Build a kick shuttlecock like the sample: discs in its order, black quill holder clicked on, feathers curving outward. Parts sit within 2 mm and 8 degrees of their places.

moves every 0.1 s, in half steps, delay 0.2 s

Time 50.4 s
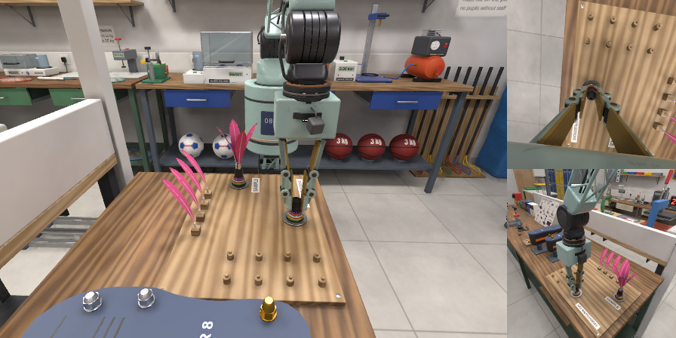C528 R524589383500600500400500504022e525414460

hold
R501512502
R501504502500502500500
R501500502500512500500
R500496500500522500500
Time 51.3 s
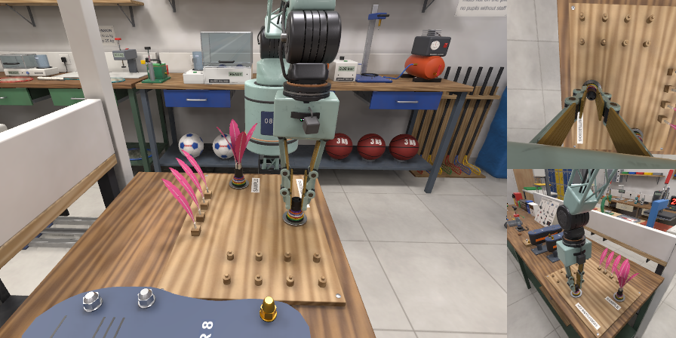C528 R524588383500600500402500518022e525414461

hold
hold
hold
R500502500
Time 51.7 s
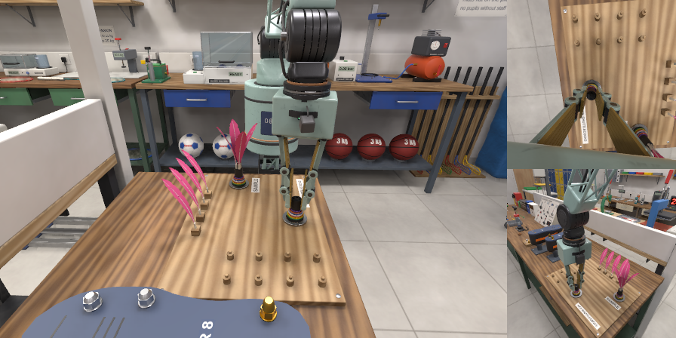C528 R524588383500600500403500525022e525414461

R500506500500500500511
hold
hold
hold
hold
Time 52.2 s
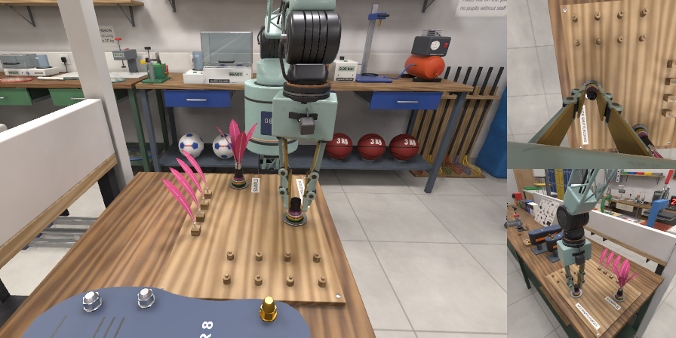C528 R524589383500600500403500525033e525414460

R500490500
R500478500
R498460501500502500500
R493448503500506500504
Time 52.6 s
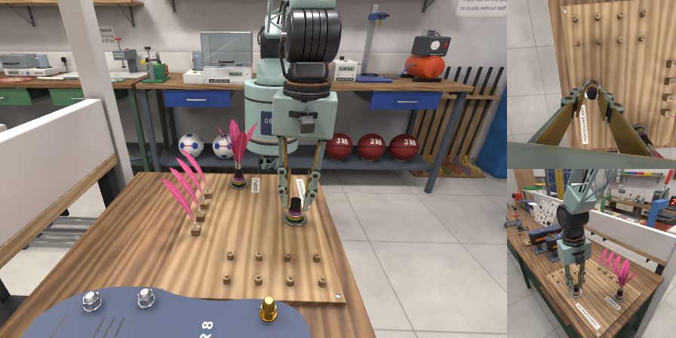C528 R524587383500600500403500525034e525414461

R474440511496518502500
R455438516494532502500
R429442527493548503500
R410446533493562505500
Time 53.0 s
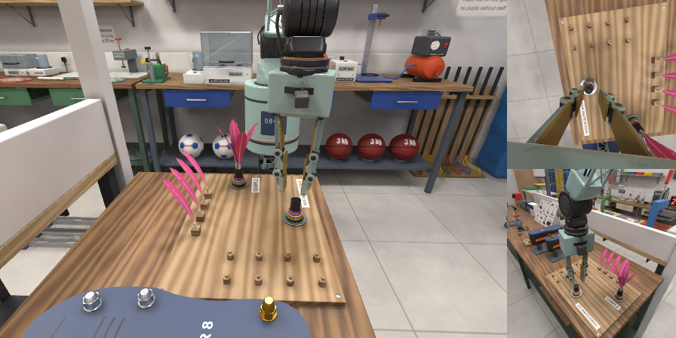C528 R521576385499600498406500534038e524407467

R397454540494568507500
R394462541495572509500
R393470544497572508500
R393472544497570510500
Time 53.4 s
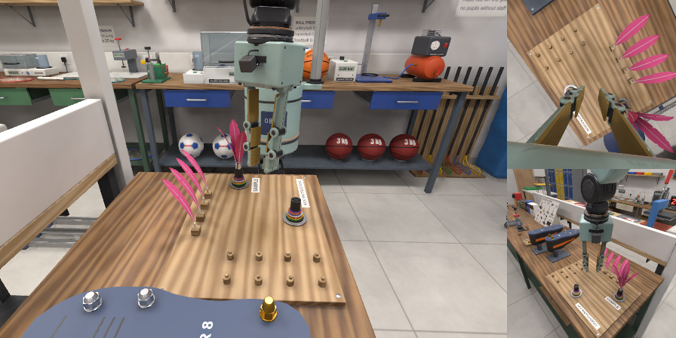C528 R501565392494600493431501572038e516396477

R393482546499566513500
R400494545502562514500
R413508542502552514500
R428522536502542514500
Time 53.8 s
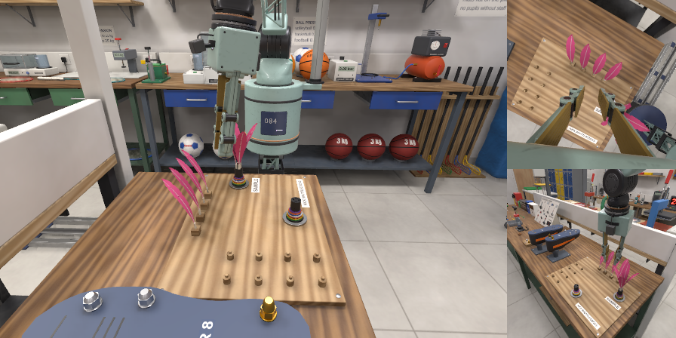C528 R479560401486599495475501597038e507390485

R448534526503528512500
R465544514503516507500
R478546505502508506500
R486540503
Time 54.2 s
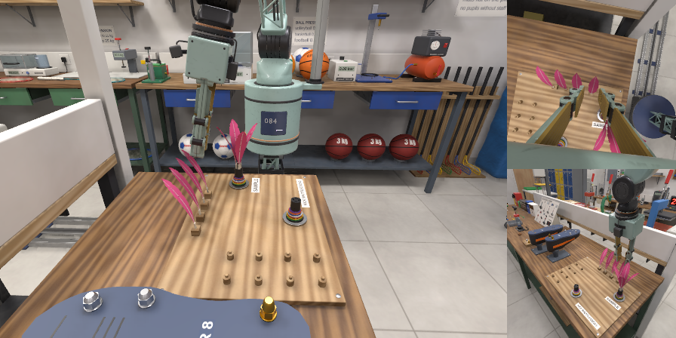C528 R465565408479598500502500600038e501392484

R494530500
R496522502
R497512499
hold
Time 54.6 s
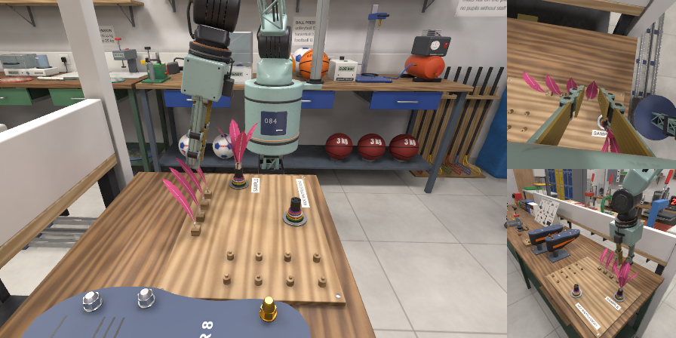C528 R462573409478597501504500600038e499397479

hold
hold
R500500500500500500493
hold
hold
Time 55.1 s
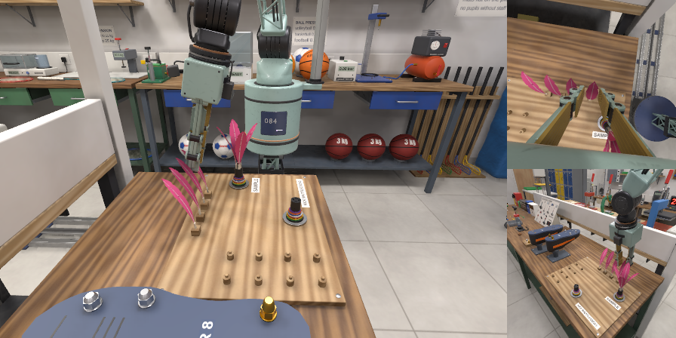C528 R462574408477597501504500600038e498398478

hold
hold
R500496500
R500492500
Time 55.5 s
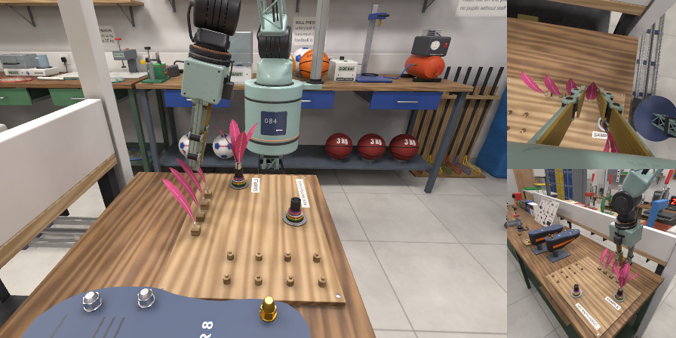C528 R462574408477597501504500600031e498398478

R500490500
R500492500
hold
hold
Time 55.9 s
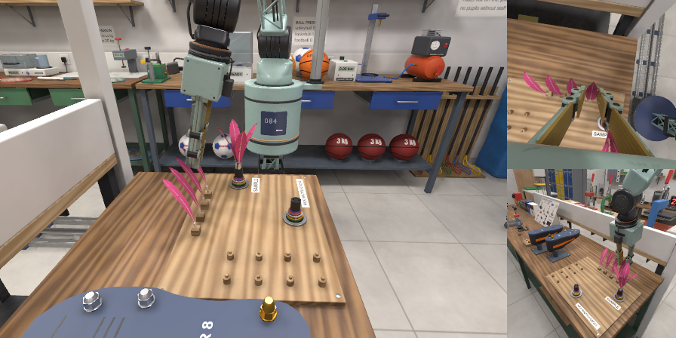C528 R462572408477597501504500600031e499397479

hold
R500484500
R502466499
R517450493500502500500
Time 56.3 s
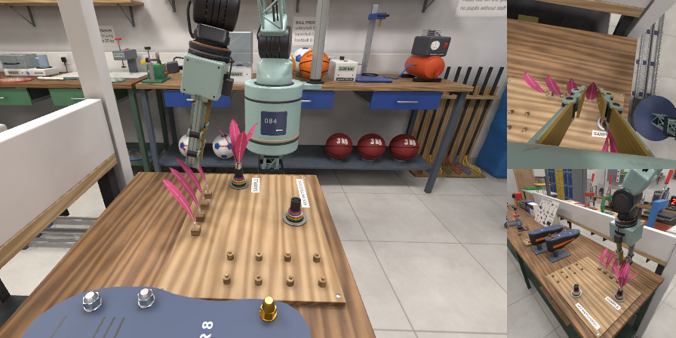C528 R462572408477597501504500600031e499397479

R534446484500504500500
R566444471500508500500
R593448462500510500500
R609456455501512502500
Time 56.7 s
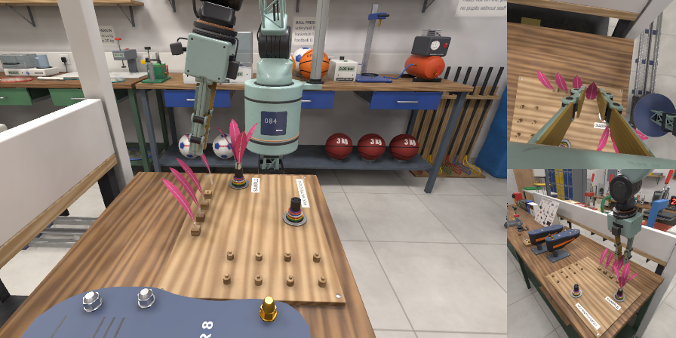C528 R467561406477597501506500600031e502392483

R614464451503514501500
R616474450502514499500
R614480451501514497500
R607488454499512498500
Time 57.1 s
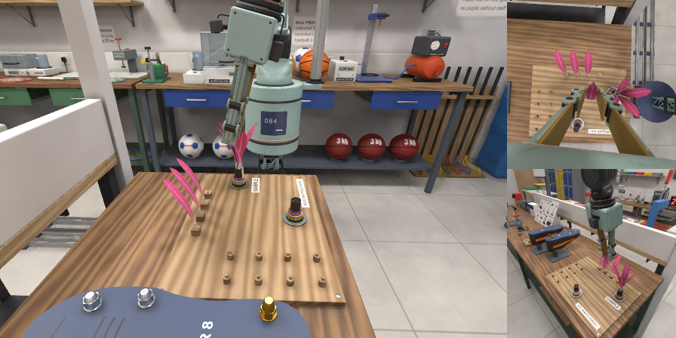C528 R487552398476597503514500599031e516391483

R595502459499508498500
R575520467499506498500
R555530475499504498500
R531536485499502498500
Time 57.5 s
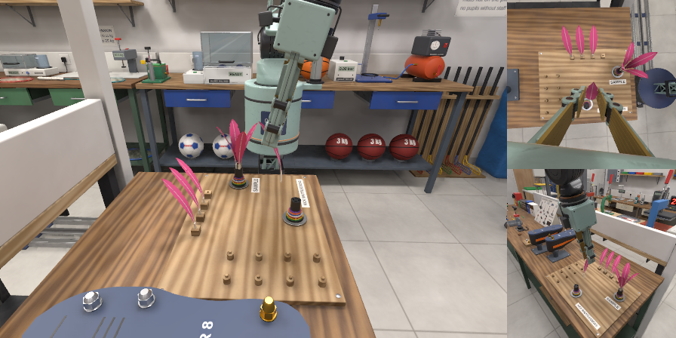C528 R512550388476597506523500597031e528395477

R512534493
R501524497
R497516499
hold
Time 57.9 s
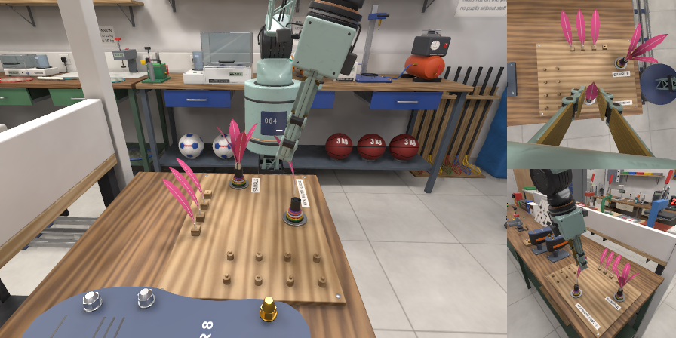C528 R518557385476597507525500597031e533401472

R498502501
hold
hold
hold
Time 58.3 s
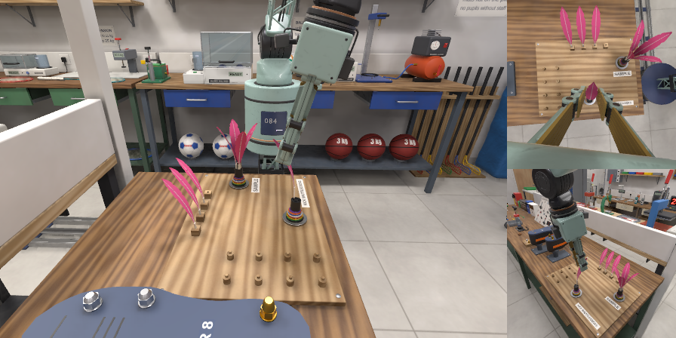C528 R517558385477597506525500597031e532401471

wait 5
R500502500
R498504501
R498506501
R498506501
R500508500
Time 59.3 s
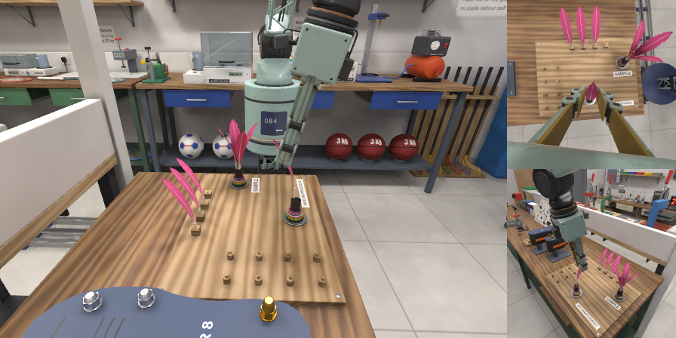C528 R517559385477597506525500597031e532402471

R500508500
hold
hold
R500500500
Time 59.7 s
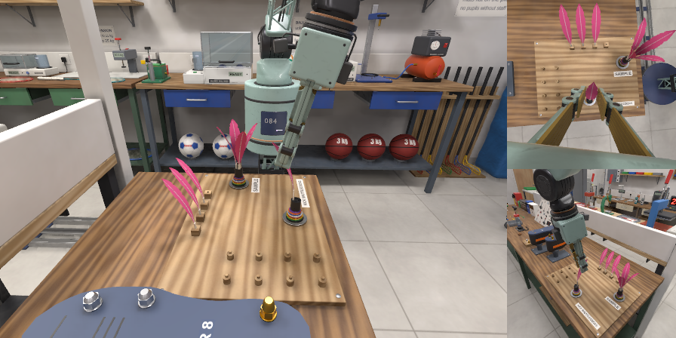C528 R517560385477597506525500597031e532402471

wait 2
R500506500
R500512500
R500514500
R500510500500500500503
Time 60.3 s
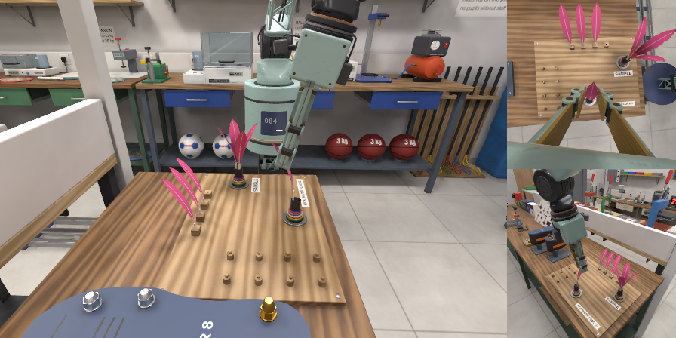C528 R517561385477597506525500597031e532403470

R500506500
hold
hold
R502498499
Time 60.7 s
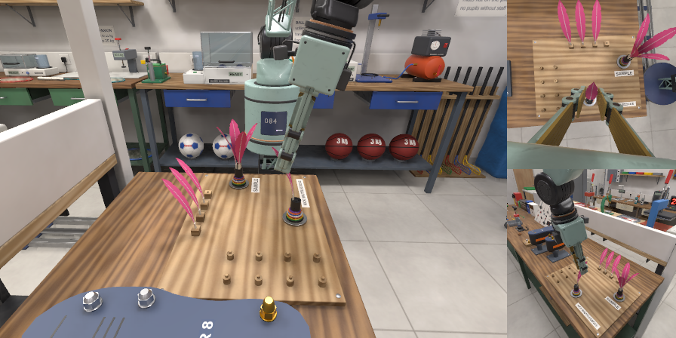C528 R517563385477597506525500597031e532404469

R504490498
R506478498
R506462498
R502452499500500500503
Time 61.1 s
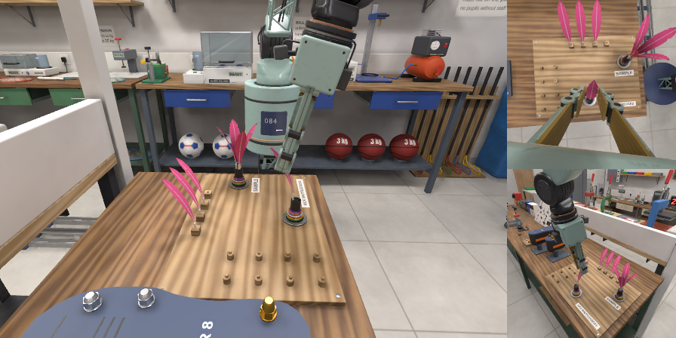C528 R517562385477597506525500597034e532403470

R484452504
R463462509500498500500
R434474514499494498500
R413484519501492497500
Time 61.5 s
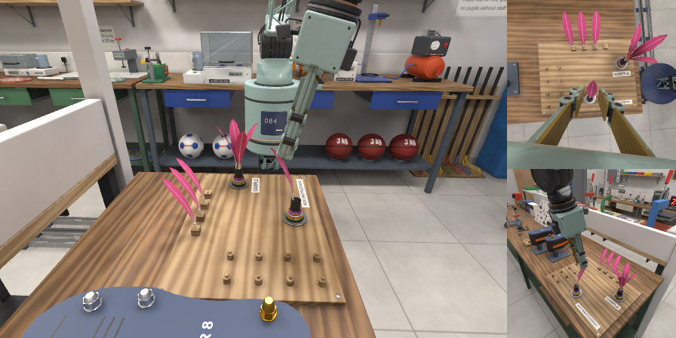C528 R517553385477597506525500597037e532399474

R395504524502490499500
R386520523500486500500
R381530527501484502500
R381534527499486503500
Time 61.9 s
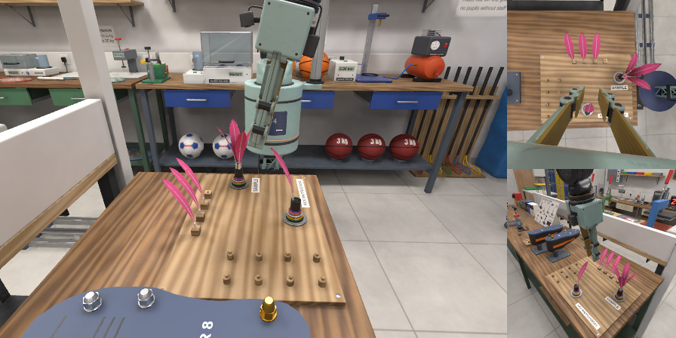C528 R502550388478597505520500598037e522395478

R392540523499488503500
R404542520499490503500
R426550515501492502500
R450556510501494502500
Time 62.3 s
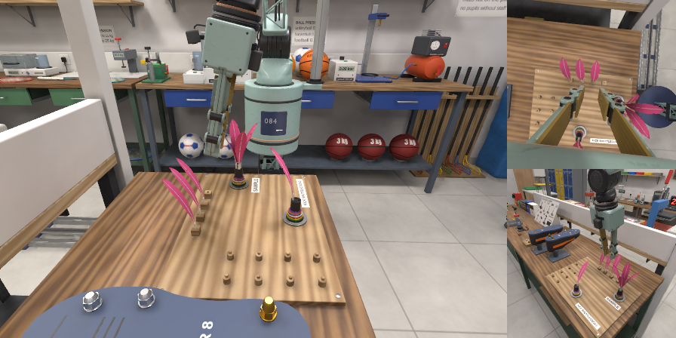C528 R475557394478598502509500600037e508396479

R471550503
R485544500
R494534500
R496524500
